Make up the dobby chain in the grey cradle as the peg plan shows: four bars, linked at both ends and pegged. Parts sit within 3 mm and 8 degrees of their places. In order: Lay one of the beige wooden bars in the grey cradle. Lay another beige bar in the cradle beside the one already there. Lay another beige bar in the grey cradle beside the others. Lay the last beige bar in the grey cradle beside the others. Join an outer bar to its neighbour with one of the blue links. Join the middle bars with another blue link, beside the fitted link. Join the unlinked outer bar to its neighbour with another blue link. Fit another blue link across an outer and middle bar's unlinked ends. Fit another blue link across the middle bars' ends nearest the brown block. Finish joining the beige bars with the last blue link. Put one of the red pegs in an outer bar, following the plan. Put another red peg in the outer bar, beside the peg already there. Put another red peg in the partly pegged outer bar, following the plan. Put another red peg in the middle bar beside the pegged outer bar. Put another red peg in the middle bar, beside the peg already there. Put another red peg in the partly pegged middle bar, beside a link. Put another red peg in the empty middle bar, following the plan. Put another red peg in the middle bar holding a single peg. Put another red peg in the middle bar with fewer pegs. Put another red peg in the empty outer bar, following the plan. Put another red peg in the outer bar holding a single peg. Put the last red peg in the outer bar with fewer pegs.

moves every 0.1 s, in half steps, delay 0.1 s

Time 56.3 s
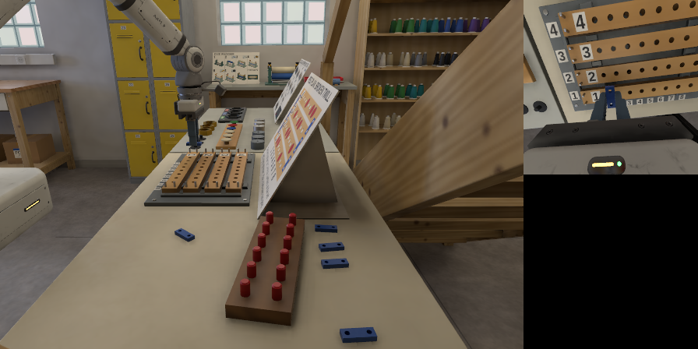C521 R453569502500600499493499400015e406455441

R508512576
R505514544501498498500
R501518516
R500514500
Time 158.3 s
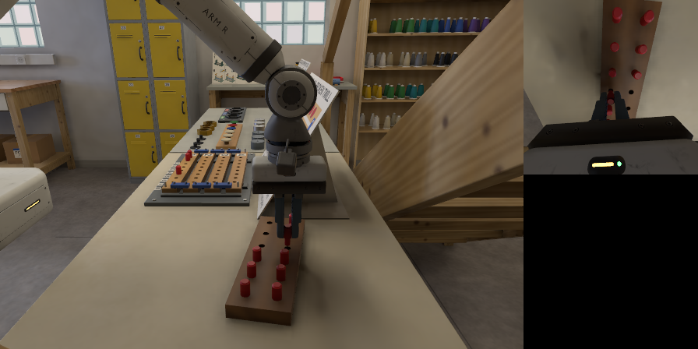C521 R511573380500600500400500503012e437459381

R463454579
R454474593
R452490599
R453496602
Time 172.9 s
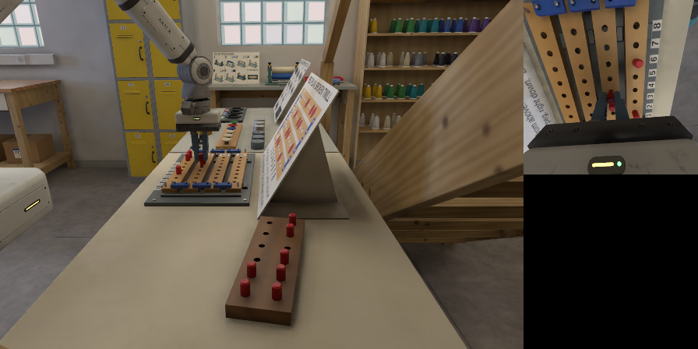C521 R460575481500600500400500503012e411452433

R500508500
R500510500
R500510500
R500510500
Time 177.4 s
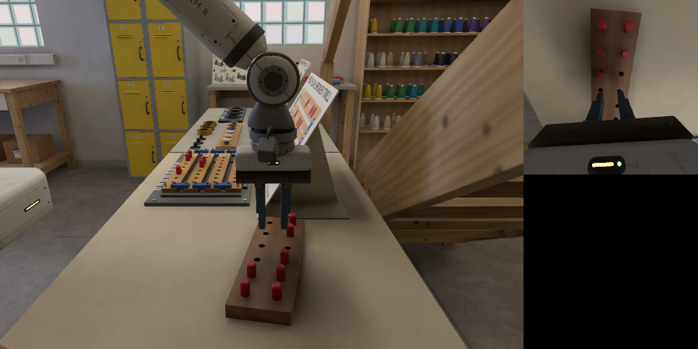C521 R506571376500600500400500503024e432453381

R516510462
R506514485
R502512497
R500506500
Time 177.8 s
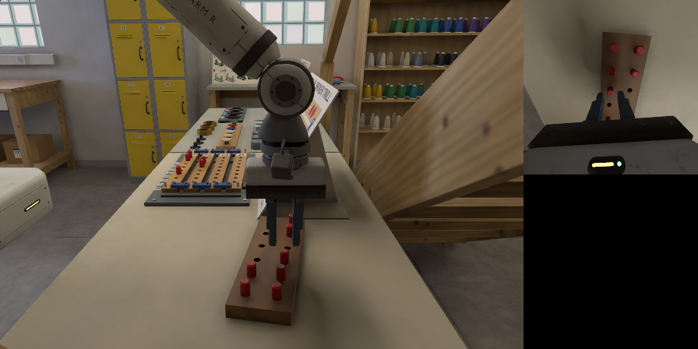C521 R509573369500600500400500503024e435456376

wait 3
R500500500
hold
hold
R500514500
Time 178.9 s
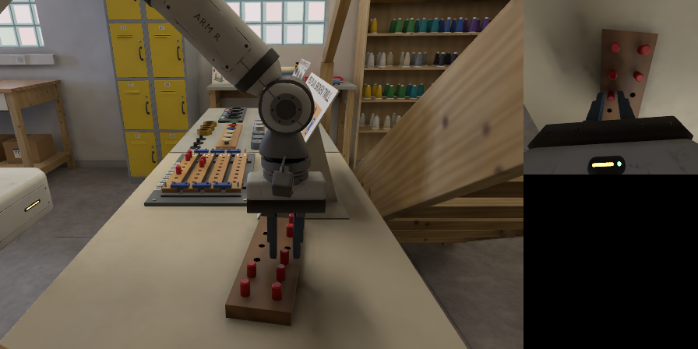C521 R509579369500600500400500503024e438459376

hold
hold
R499498502500500500475
hold
R500500500
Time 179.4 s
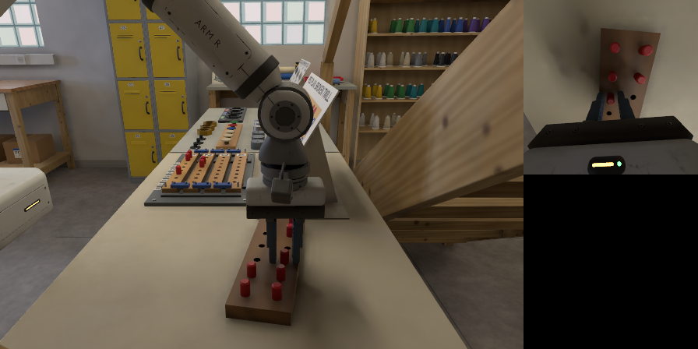C521 R509580369500600500400500503024e439460376

hold
hold
hold
hold
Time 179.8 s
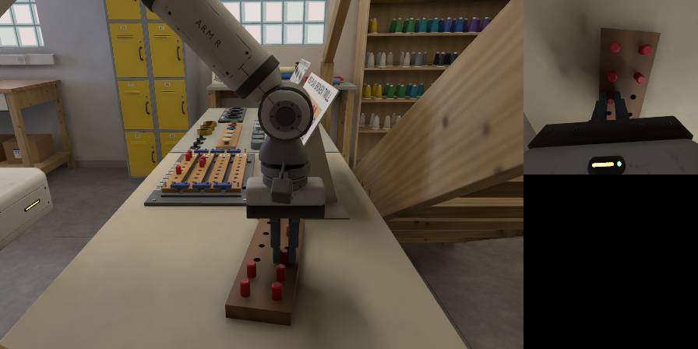C521 R509580369500600500400500503013e439460376

hold
R500476500
R496450505
R482432527
R467432553
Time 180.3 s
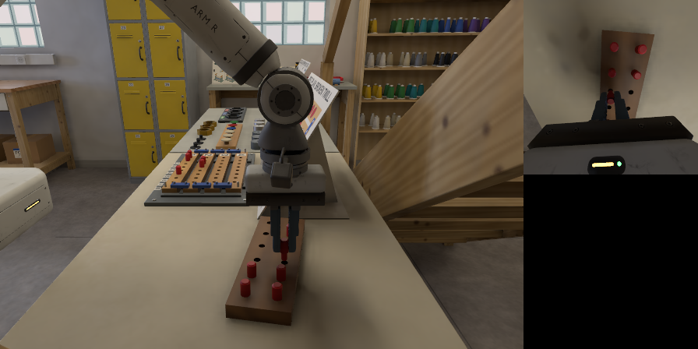C521 R509574370500600500400500503013e436458376

R455452576
R445474589
R442492597
R442498597
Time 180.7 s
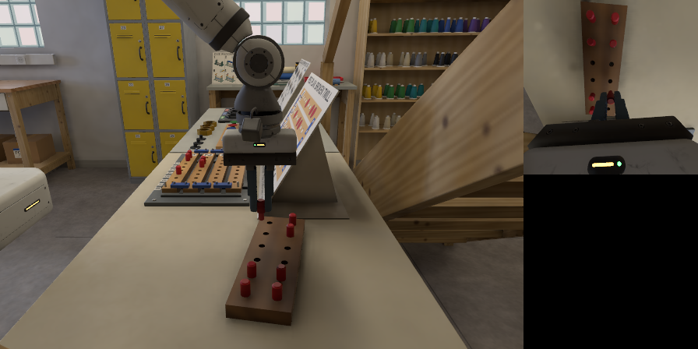C521 R499565387500600500400500503013e427448384

R442500597
R442500597
R442500597
R442500597
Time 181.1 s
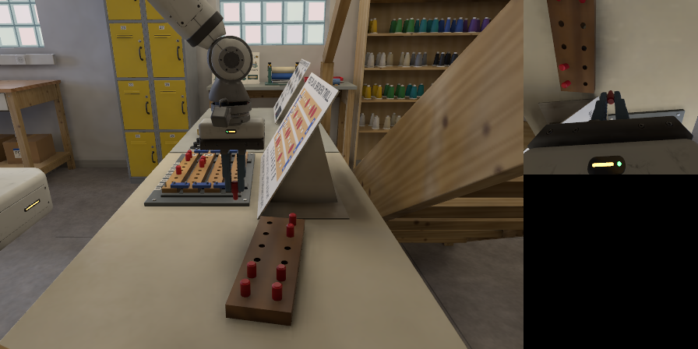C521 R487565407500600499400500503013e420443393

R442500597
R442500597
R442498597
R442500597
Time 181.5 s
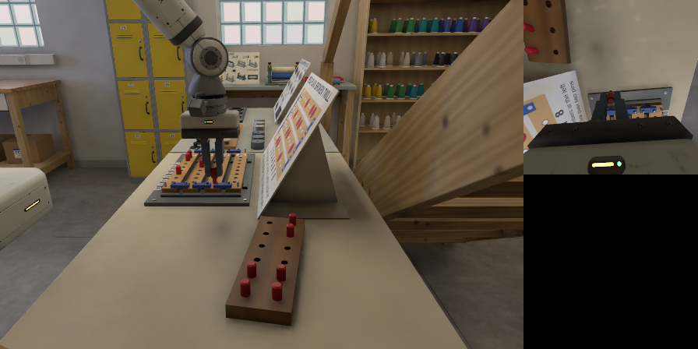C521 R474565428500600499400500503012e414440403

R443504595
R446510592
R454522578
R464532558
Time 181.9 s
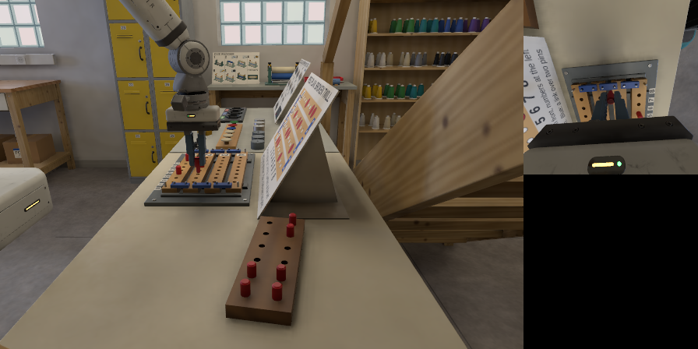C521 R463566447500600499400500503012e408440412

R481532531
R494524511
R500514500
R501508498
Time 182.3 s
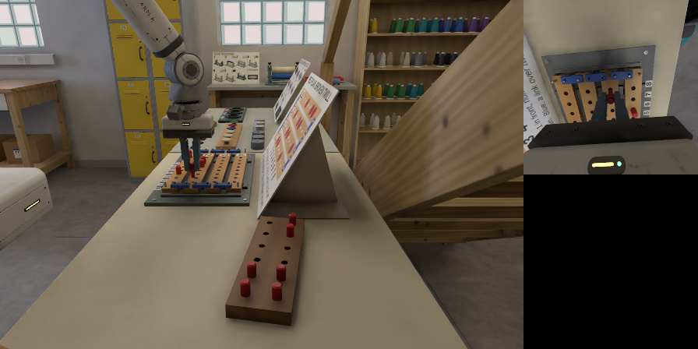C521 R459572453500600500400500503012e409442418

hold
hold
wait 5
R500502500
R500506500
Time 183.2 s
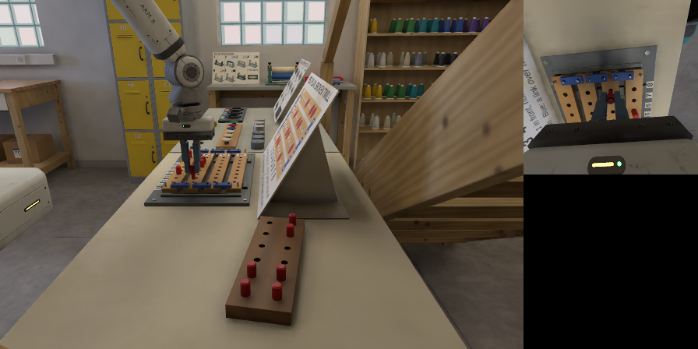C521 R459573453500600500400500503012e410443418

R500510500
R500512500
R500512500
R500512500
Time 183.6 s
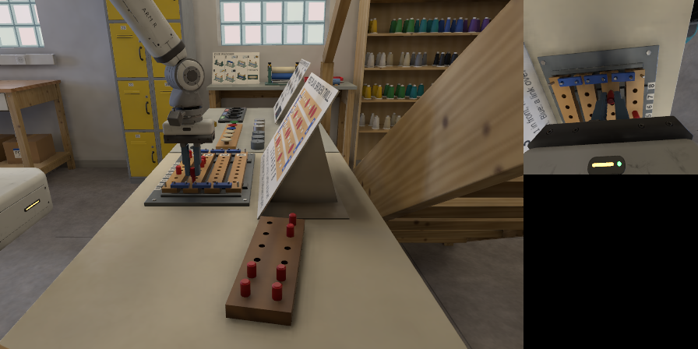C521 R459575453500600500400500503012e411444419

R500510500
R500510500
R500510500
R500510500
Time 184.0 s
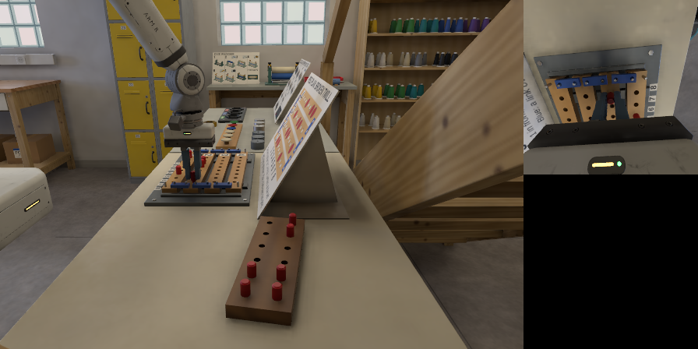C521 R460578453500600500400500503012e412445420

R500508500
hold
hold
R500500500
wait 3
R500500500500500500515
R500502500500500500509
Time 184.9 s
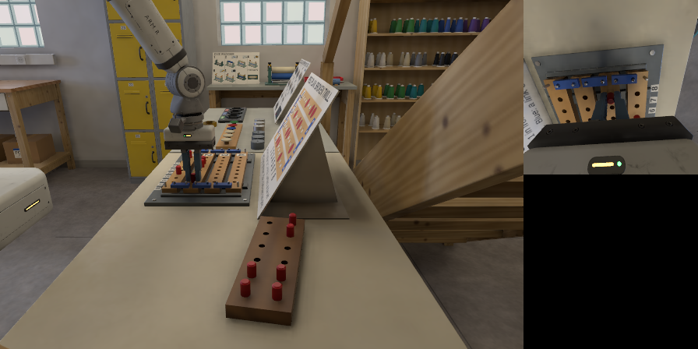C521 R460579453500600500400500503012e413446420

hold
hold
hold
R497500500
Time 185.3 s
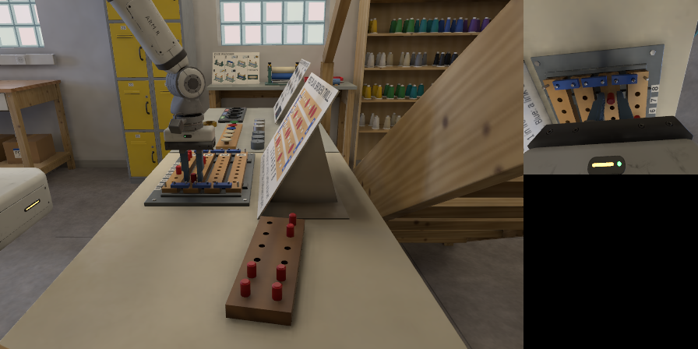C521 R460579453500600500400500503021e413446420

hold
R500500500
hold
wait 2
R500476497
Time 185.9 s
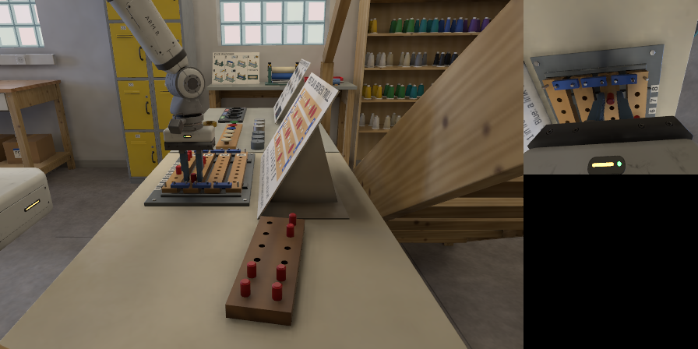C521 R459579453500600500400500503021e413446421

R503456490
R517454458
R531468426500500500503
R540484405
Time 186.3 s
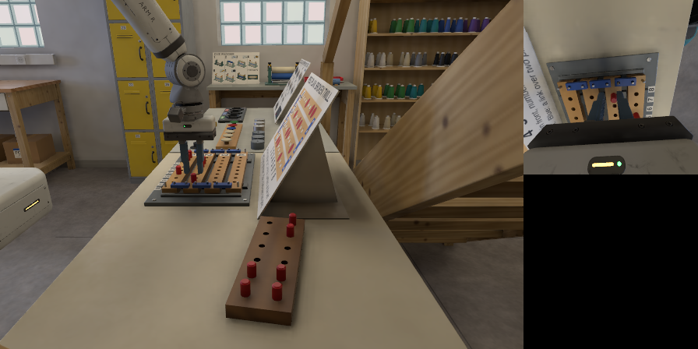C521 R462571447500600500400500503021e410442416

R539494399
R540498400
R540498400
R540500400
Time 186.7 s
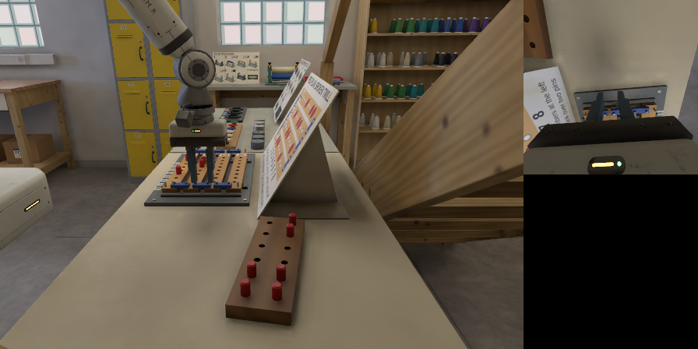C521 R470570426500600500400500503024e413440405

R540500400
R542500399
R542500399
R539500399
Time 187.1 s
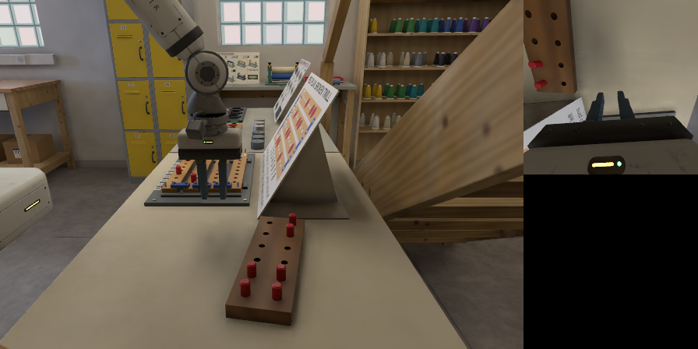C521 R479570405500600501400500503024e417441395

R539500399
R539500399
R542498399
R540500400
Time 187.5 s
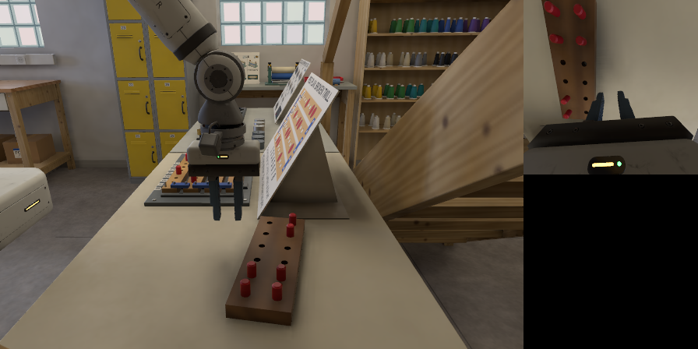C521 R487570384500600501400500503024e422443384

R538502403
R534504415
R528506433
R516510462
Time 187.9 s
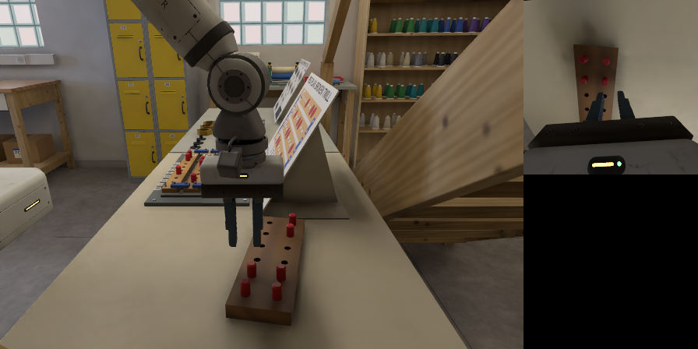C521 R495571365500600501400500503024e427448375

R506514485
R501512498
R500508500
hold
